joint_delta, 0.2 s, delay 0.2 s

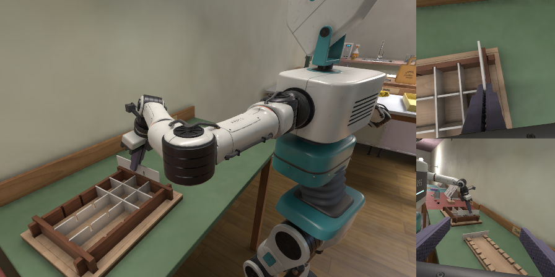R joints -19 55 44 123 -35 75 -55, 325 -237 326, 23 97 -7, 97 -23 3, 128. L joints 84 103 -85 119 -105 69 41, 395 519 107, 39 15 -91, 37 -93 1, 3. Torso joints 380. Base. Camera -266 721 538, 70 -56 -44, -61 -79 2

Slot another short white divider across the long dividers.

R499498499500499501499500 L496603488389586446280497 B500500500
